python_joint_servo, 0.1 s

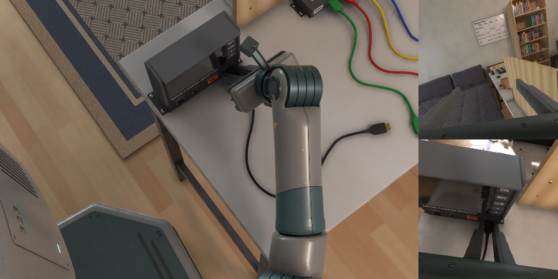R joints 43 8 -53 96 -117 81 -32, 533 157 24, -7 63 -78, 99 11 0, 19. L joints -26 74 44 142 37 -50 -135, 557 461 412, 99 -4 -13, -5 -99 -14, 128. Torso joints 678. Camera 275 -299 1007, 14 34 -93, 86 -50 -6
right.servo_j([0.747, 0.144, -0.925, 1.680, -2.044, 1.406, -0.563])
right.gripper.move(0.019)
left.servo_j([-0.447, 1.296, 0.776, 2.474, 0.638, -0.877, -2.361])
left.gripper.move(0.128)
torso.move(0.678)

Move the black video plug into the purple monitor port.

right.servo_j([0.747, 0.148, -0.924, 1.681, -2.040, 1.408, -0.566])
right.gripper.move(0.000)
left.servo_j([-0.445, 1.299, 0.774, 2.476, 0.635, -0.880, -2.356])
